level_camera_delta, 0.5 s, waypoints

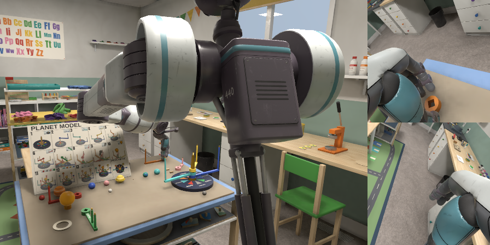R 278 184 1580, 0 100 1, -29 -1 96, 119, tips 21 -14 152, 30 130 154, 6 130 155. L -100 496 1466, 0 100 -1, -4 -1 -100, 38, tips 22 -29 153, 34 -87 154, 9 -87 154. Camera 536, 1 20 98, 100 -3 0

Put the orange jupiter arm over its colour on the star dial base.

R500500500t500500500i500500500m500500500 L501512500500500500494t500496500i500504500m500504500
